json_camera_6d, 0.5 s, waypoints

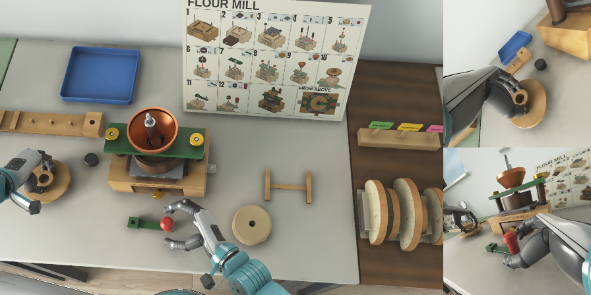R -117 178 898, -88 7 46, 5 -97 23, 54, tips 15 12 124, 24 81 126, 6 81 125. L -417 71 925, 0 40 92, -6 92 -40, 34, tips 15 -21 124, 24 -69 125, 7 -70 125. Base. Camera 918, 2 -42 -91
{"right": {"position": [-0.117, 0.178, 0.898], "rotation": [-0.466, -0.228, -0.855, 0.048, -0.971, 0.233], "gripper": 0.054, "thumb": [0.015, 0.012, 0.124], "index": [0.024, 0.081, 0.126], "middle": [0.006, 0.081, 0.125]}, "left": {"position": [-0.417, 0.071, 0.925], "rotation": [0.998, 0.058, -0.024, -0.063, 0.915, -0.397], "gripper": 0.034, "thumb": [0.015, -0.021, 0.124], "index": [0.024, -0.069, 0.125], "middle": [0.007, -0.070, 0.125]}, "base": [0.000, 0.000, 0.000]}

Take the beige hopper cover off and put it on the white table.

{"right": {"position": [-0.117, 0.178, 0.898], "rotation": [-0.466, -0.228, -0.855, 0.048, -0.971, 0.233], "gripper": 0.054, "thumb": [0.015, 0.011, 0.124], "index": [0.024, 0.081, 0.126], "middle": [0.006, 0.081, 0.126]}, "left": {"position": [-0.417, 0.077, 0.938], "rotation": [0.998, 0.055, -0.030, -0.062, 0.916, -0.396], "gripper": 0.038, "thumb": [0.014, -0.018, 0.124], "index": [0.023, -0.072, 0.125], "middle": [0.007, -0.073, 0.125]}, "base": [0.000, 0.000, 0.000]}
